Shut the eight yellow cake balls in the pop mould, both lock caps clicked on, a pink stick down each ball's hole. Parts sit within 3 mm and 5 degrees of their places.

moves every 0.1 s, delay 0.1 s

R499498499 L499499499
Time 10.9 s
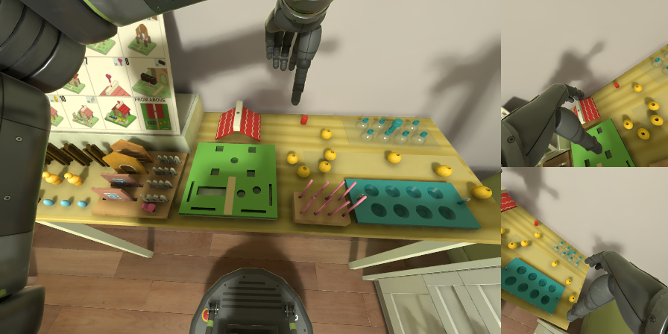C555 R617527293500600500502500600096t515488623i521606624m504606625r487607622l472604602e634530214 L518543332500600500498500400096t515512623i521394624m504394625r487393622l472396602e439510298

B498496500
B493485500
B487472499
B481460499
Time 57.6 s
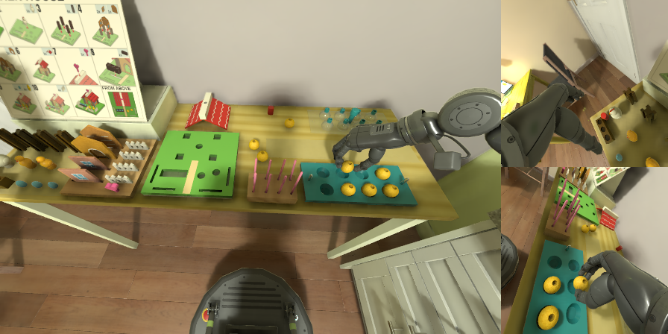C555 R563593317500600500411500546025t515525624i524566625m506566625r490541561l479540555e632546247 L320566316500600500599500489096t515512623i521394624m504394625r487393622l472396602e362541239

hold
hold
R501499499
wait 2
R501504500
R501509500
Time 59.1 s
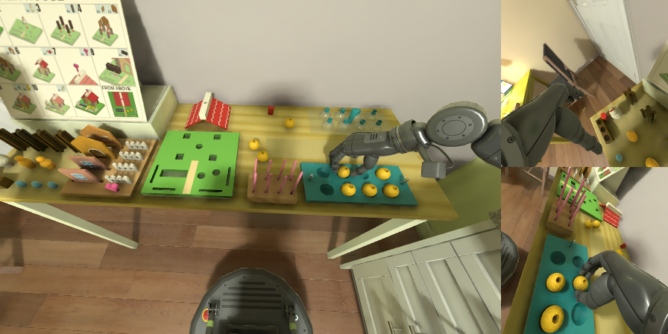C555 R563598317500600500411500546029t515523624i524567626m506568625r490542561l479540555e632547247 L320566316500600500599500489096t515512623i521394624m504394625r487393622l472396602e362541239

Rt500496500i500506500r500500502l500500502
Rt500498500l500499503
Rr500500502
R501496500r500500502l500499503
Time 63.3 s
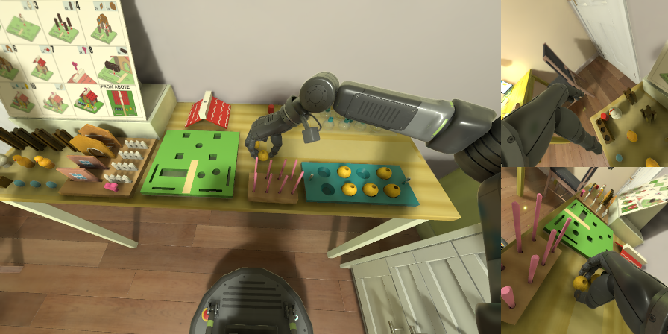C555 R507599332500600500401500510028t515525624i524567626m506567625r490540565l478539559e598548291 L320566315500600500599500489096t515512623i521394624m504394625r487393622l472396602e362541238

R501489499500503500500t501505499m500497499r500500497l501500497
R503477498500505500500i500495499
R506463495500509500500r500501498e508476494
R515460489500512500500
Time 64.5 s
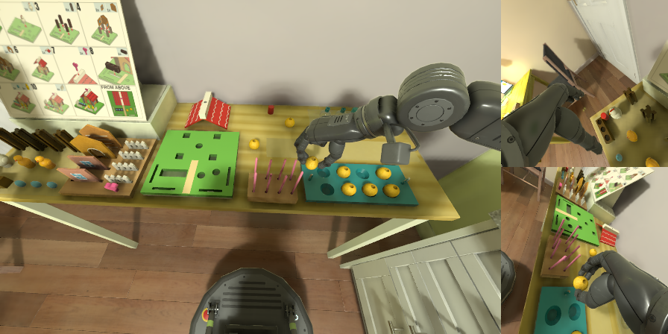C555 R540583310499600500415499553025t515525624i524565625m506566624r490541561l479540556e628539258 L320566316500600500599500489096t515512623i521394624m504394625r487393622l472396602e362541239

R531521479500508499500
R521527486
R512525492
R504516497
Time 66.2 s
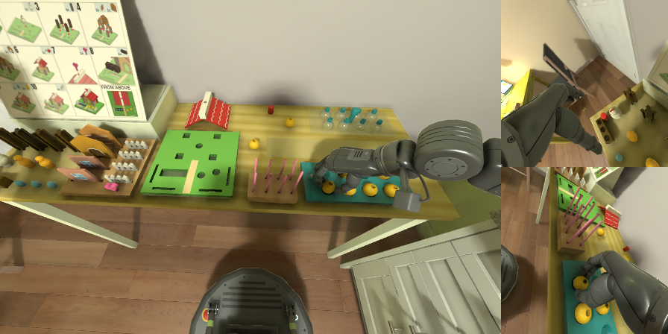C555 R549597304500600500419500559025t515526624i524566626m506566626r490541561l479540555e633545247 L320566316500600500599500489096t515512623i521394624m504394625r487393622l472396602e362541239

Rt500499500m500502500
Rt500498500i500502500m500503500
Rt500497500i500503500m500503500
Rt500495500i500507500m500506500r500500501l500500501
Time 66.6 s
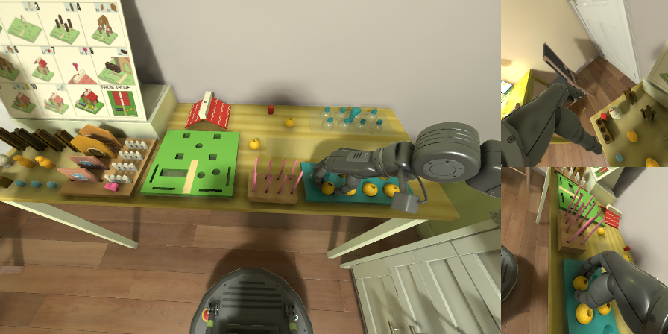C555 R549598304500600500419500559030t515523624i524568626m506569626r490541561l479540555e633545247 L320566316500600500599500489096t515512623i521394624m504394625r487393622l472396602e362541239

Rr500500502l500499502
Rt500498500l500498503
Rr500500502
Rr500500502l500500502
R501496500r500500502
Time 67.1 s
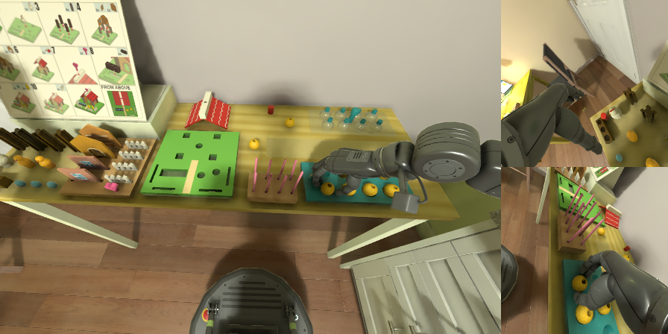C555 R549598304500600500419500559039t514520624i524574626m506574626r490541563l478539558e633545247 L320566316500600500599500489096t515512623i521394624m504394625r487393622l472396602e362541239

R501490500r500500502l501500501
R497480502
R491470507500499501500e495488513
R480470516500498500500t501498500i499502500m500502500
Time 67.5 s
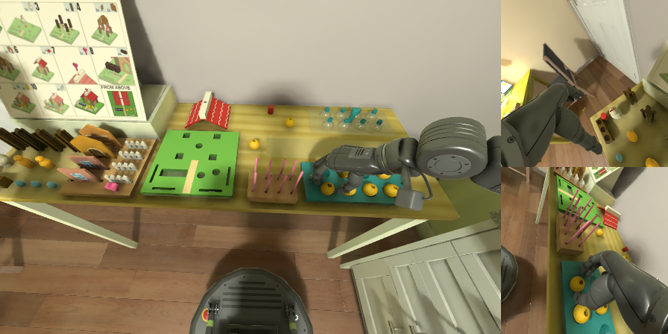C555 R548593305500600500419500559039t514520624i524574626m506574626r490541566l479539559e632543248 L320566316500600500599500489096t515512623i521394624m504394625r487393622l472396602e362541239

R467480527500497500500
R457493534
R453500539500498501500t500499500e466492557
R453501539500498501500
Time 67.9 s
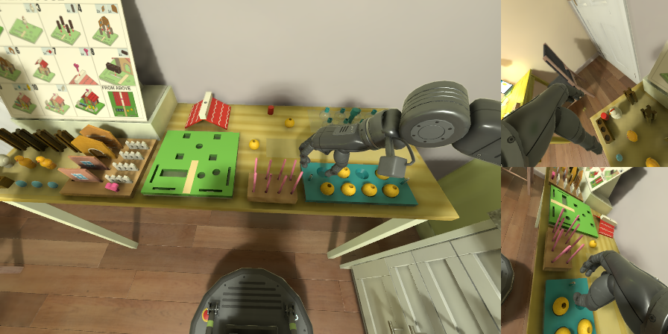C555 R532587318500600499417500556043t515518624i523576626m506576626r490541566l479539559e622539268 L320566316500600500599500489096t515512623i521394624m504394625r487393622l472396602e362541239

R454501538501498500500
R454500537501498500500
R454501538
R456501536501498501500e455500535
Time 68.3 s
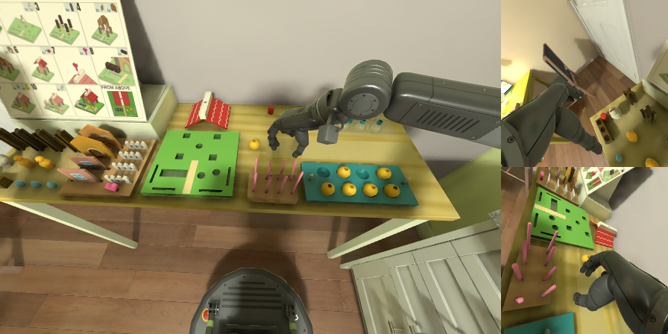C555 R517587330500600499416501554043t515518624i523576626m506576626r490541566l479539559e606538285 L320566316500600500599500489096t515512623i521394624m504394625r487393622l472396602e362541239

R459502534e456500530
R468504526
R482509515
R494509506
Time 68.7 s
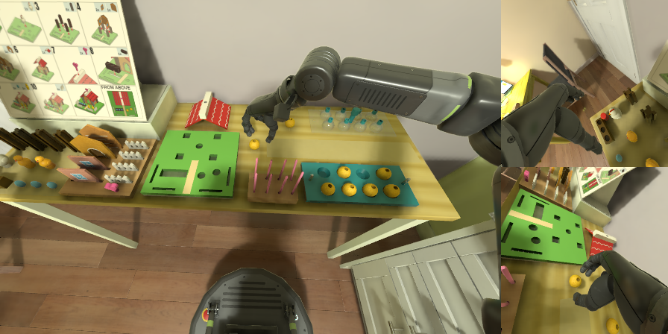C555 R502589342500600499415500553043t515518624i523576626m506576626r490541566l479539559e592538294 L320566315500600500599500489096t515512623i521394624m504394625r487393622l472396602e363541238

R500505501
hold
R501499499500499500500
hold
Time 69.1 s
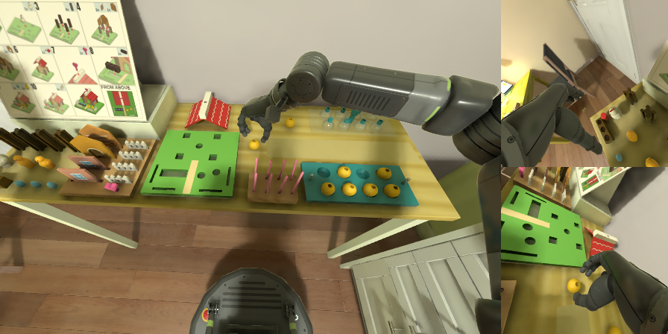C555 R501591343500600500415500553043t515518624i523576626m506576626r490541566l479539559e592539295 L320566315500600500599500489096t515512623i521394624m504394625r487393622l472396602e362541238

hold
hold
R501502499
R501507499
R500514499
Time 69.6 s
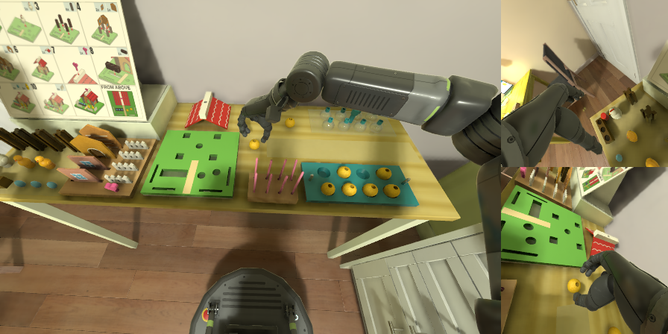C555 R501592343500600500415500552043t515518624i523576626m506576626r490541566l479539559e592540295 L320566315500600500599500489096t515512623i521394624m504394625r487393622l472396602e363541239

R500517499
R501516499
R501511499t500503500i500496500m500496500
R501505499t500509500i500491500m500491500
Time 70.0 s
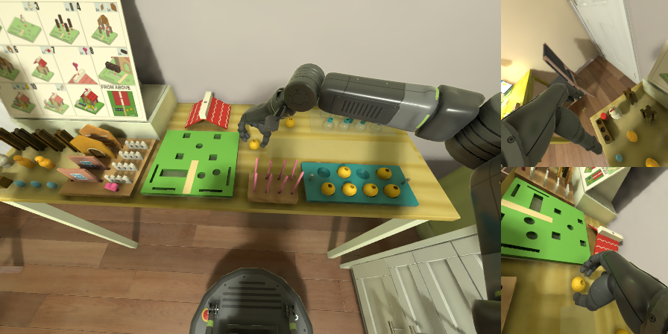C555 R501598343500600500415500552043t515518624i523576626m506576626r490541566l479539559e592543295 L320566315500600500599500489096t515512623i521394624m504394625r487393622l472396602e363541238

R501502499t500502500i500498500m500499500
Rt500505499i500497499m500498499r500500499l500501499
Rt500502500i500495500m500495500r500499500l500500501
Rt500504500m500495500l500500501
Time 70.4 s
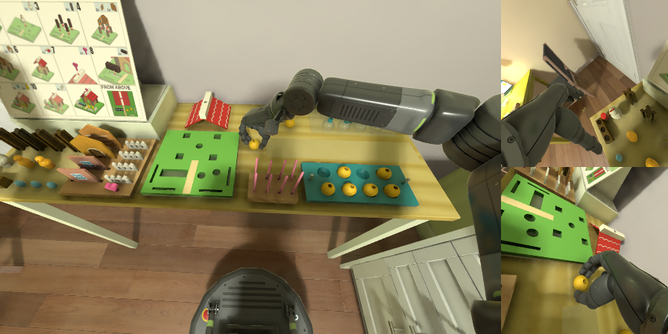C555 R501599343500600500415500552032t515524624i523570625m506571625r490541565l479539559e592544295 L320566315500600500599500489096t515512623i521394624m504394625r487393622l472396602e363541238

Rm500495500r500500501l500500501
Ri500499499m500500499
Rt500504499i500499499m500499499r500501498l500500498
Rt500507499i500497499m500497499r500500497
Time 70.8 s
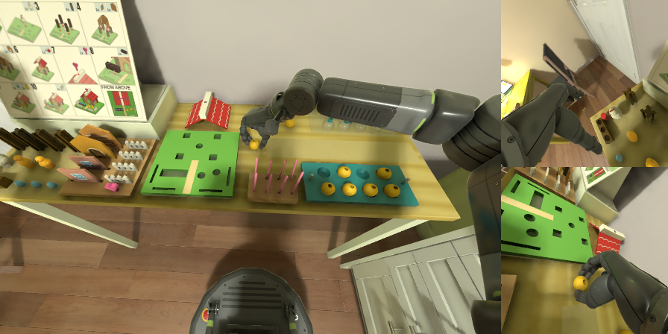C555 R501599343500600500415500552028t515524625i524567626m506567625r490540566l479539560e592544295 L320566315500600500599500489096t515512623i521394624m504394625r487393622l472396602e363541239

R501496499t500506499l501500497
R500491499r500500497
R503481498l500501498
R509471495e506484496
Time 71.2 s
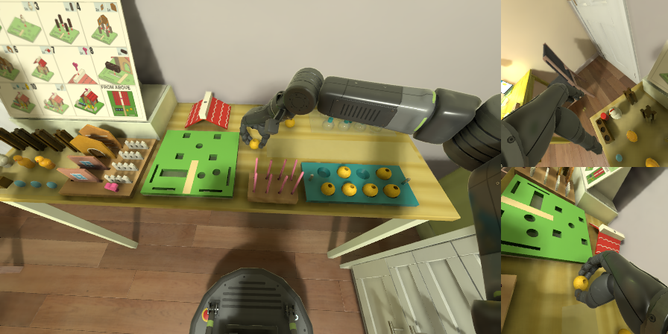C555 R501597343500600500415500552026t515525624i524566625m506567625r490540562l479539557e592542295 L320566315500600500599500489096t515512623i521394624m504394625r487393622l472396602e363541238

R521471489e519483488
R536480481
R546491475
R552497472
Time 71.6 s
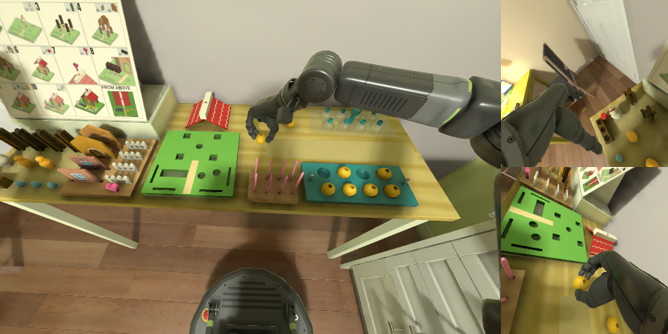C555 R513588337500600500415500552026t515526624i524566625m506566625r490541561l479540556e603539288 L320566316500600500599500489096t515512623i521394624m504394625r487393622l472396602e363541239

R551499472
R551500472e541503460
R551499472e538502457
R552499472e535503454
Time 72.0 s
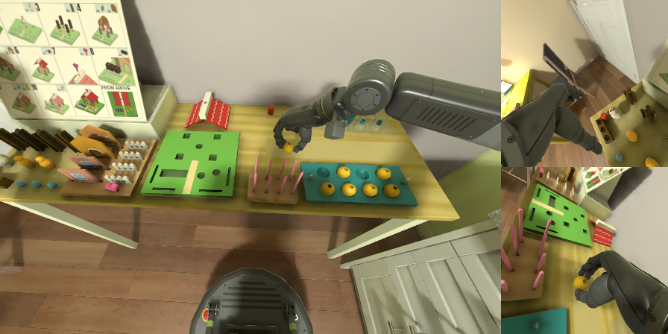C555 R532588327500600500415499552025t515526624i524566625m506566625r490541561l479540556e619540273 L320566315500600500599500489096t515512623i521394624m504394625r487393622l472396602e362541239

R548501474e530505455
R543506477t501505499r500501499l500500499
R530510483
R517513490
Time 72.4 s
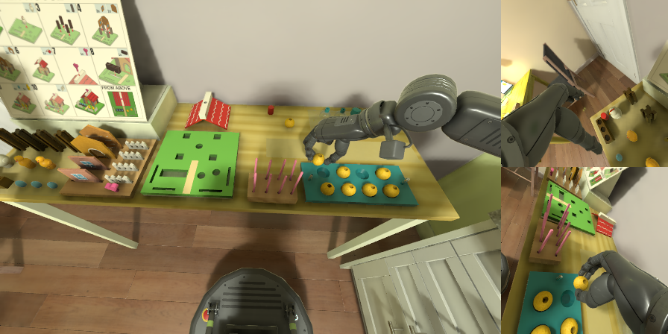C555 R547590319500600500415499552025t515526624i524566625m506566625r490541561l478540555e629543257 L320566316500600500599500489096t515512623i521394624m504394625r487393622l472396602e362541239

R506511496
hold
R501501500
hold
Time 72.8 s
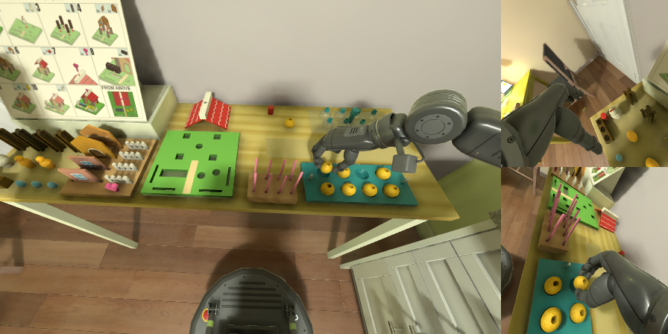C555 R549593318500600500415500552025t515526624i524566625m506566625r490542560l478540555e629544255 L320566316500600500599500489096t515512623i521394624m504394625r487393622l472396602e362541239

hold
hold
R501503499
R501508499
R501511499
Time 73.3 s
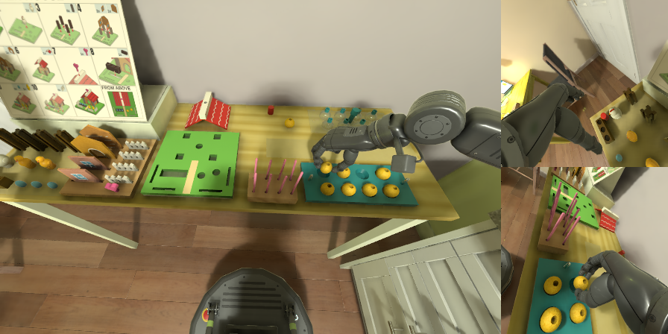C555 R549596318500600500415500552025t515526624i524566625m506566625r490542560l478540555e629544256 L320566316500600500599500489096t515512623i521394624m504394625r487393622l472396602e362541239

R501510499t501503500m500499500
R501506499t500501500i500499500
R501503499t500499500i500501500m500501500
Rt500499500i500502500
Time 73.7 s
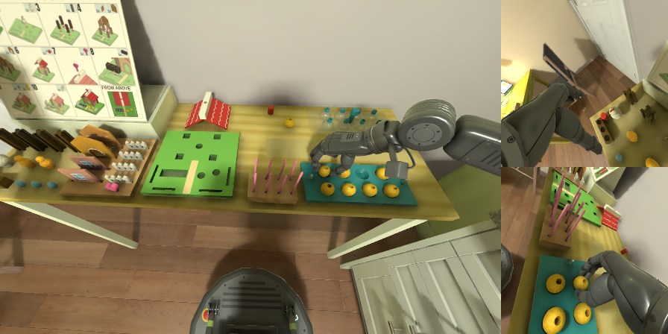C555 R549598318500600500415500552026t515526625i524566626m506567626r490542560l478540555e629545256 L320566316500600500599500489096t515512623i521394624m504394625r487393622l472396602e362541239

Rt500498500i500502500m500502500
Rt500497500i500503500m500503500
Rt500495500i500506500m500506500r500500501l500500501
Rr500500502l500500502
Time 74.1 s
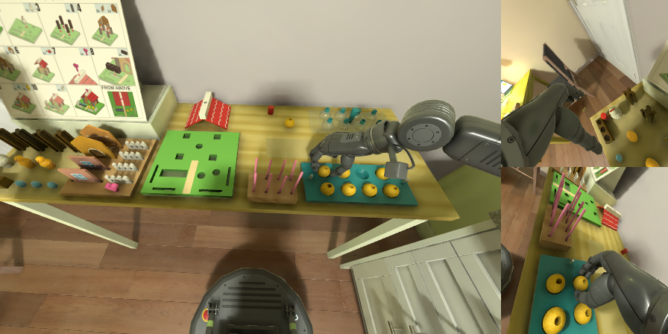C555 R549598318500600500415500552033t515522625i524570626m506570625r490542561l478540555e629545256 L320566316500600500599500489096t515512623i521394624m504394625r487393622l472396602e362541239

Rl501499503
Rr500500502
R501496499r499500502l501499502
R501489499l500500502
R499480505r500500502
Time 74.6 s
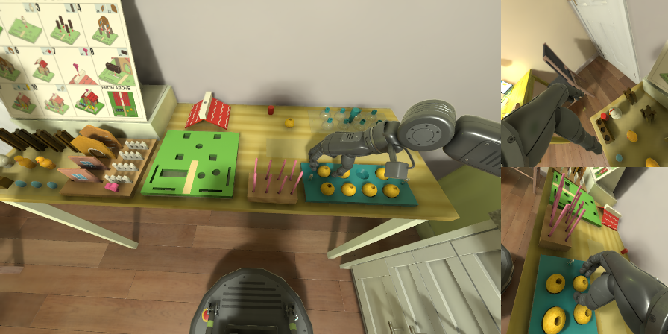C555 R549597318500600500415500552039t515520625i524574626m506574625r490541564l479539558e629545256 L320566316500600500599500489096t515512623i521394624m504394625r487393622l472396602e362541239

R495472516500498500500
R490475531500497500500t500498500i500502500m500502500r500499501e485489529
R484484546500497500500r500499501e477491540
R481495555500497500500e470494546
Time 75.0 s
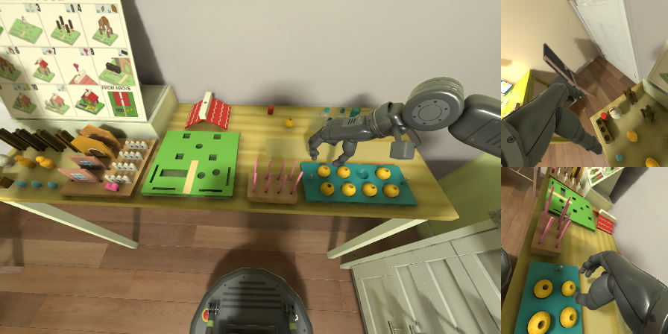C555 R547588326500600500413500550041t515519625i524575626m506575626r490541565l479539559e624541265 L320566316500600500599500489096t515512623i521394624m504394625r487393622l472396602e362541239

R480499559501497500500
R481500558501497500500
R480499558501497500500
R480499557501497500500
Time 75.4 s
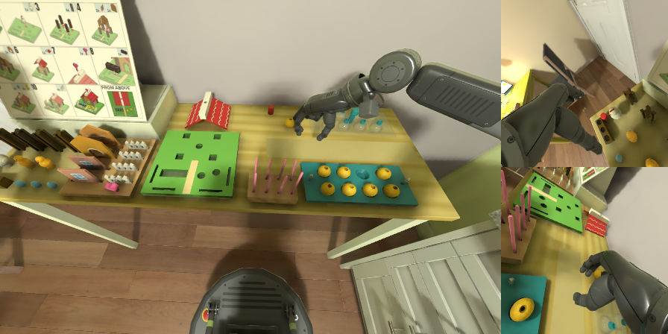C555 R539588348500600500411500546042t515518624i524576626m506576626r490540566l479539560e610542282 L320566316500600500599500489096t515512623i521394624m504394625r487393622l472396602e362541239

R482501554501498500500
R486503542501498500500e460503527
R493508525
R498509511
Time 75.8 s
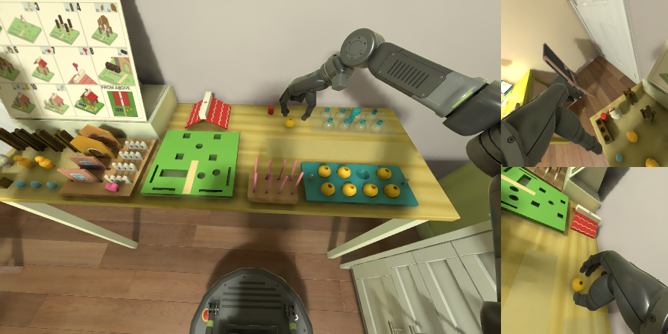C555 R532589367500600500410500543042t515518624i524576626m506576626r490540566l479539560e595543293 L320566315500600500599500489096t515512623i521394624m504394625r487393622l472396602e363541238

hold
hold
hold
hold
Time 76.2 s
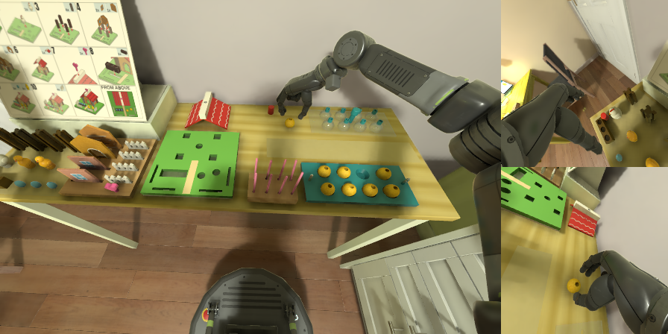C555 R532591368500600500410500543042t515518624i524576626m506576626r490540566l479539560e594544294 L320566315500600500599500489096t515512623i521394624m504394625r487393622l472396602e362541238

hold
hold
R500503499
R500507499
R500513499
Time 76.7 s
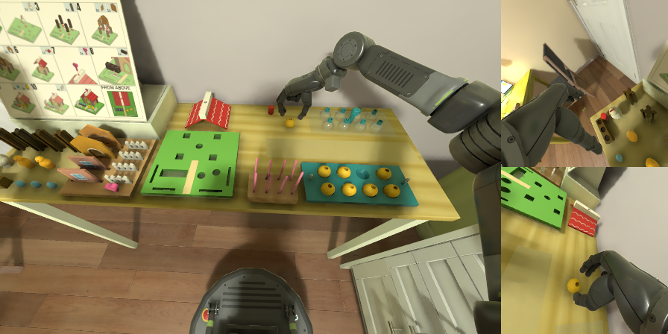C555 R532592368500600500410500543042t515518624i524576626m506576626r490540566l479539560e594545294 L320566315500600500599500489096t515512623i521394624m504394625r487393622l472396602e362541238

R501517499
R501516499
R501511499t500504500i500497500m500497500
R501505499t500509500i500491500m500491500
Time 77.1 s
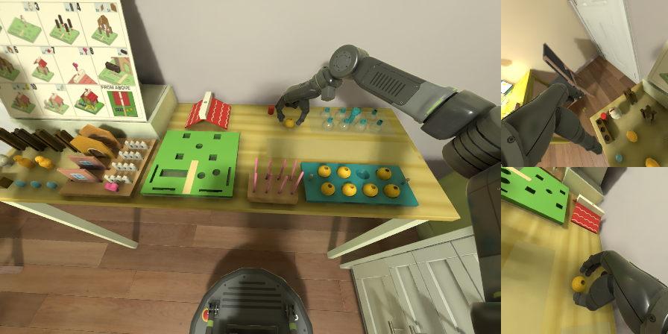C555 R532598368500600500410500543041t515519625i524575626m506575626r490540566l479539560e594548293 L320566315500600500599500489096t515512623i521394624m504394625r487393622l472396602e362541238

Rt500503500i500498500m500499500
Rt500505499i500497499m500498499r500500498l500500498
Rt500503500i500496500m500496500r500500501l501500500
Rt500504500m500495500r500500501
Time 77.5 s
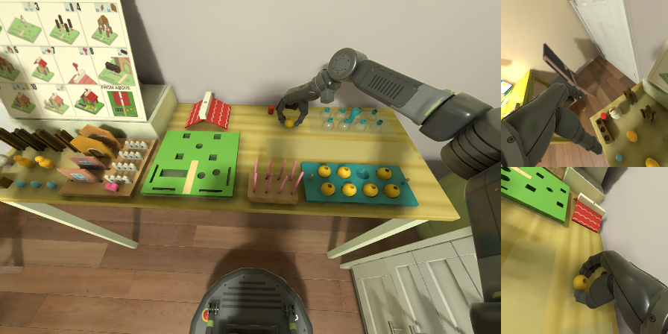C555 R532599368500600500410500543030t515525624i524570625m506570625r490540565l479539559e594549293 L320566315500600500599500489096t515512623i521394624m504394625r487393622l472396602e362541238

Rt499500500i500499500m500495500l500500501
Rt500502499i499499499m500499499
Rt500505499i499499499r500500498l500500498
Rt501506499i500498500r500500497
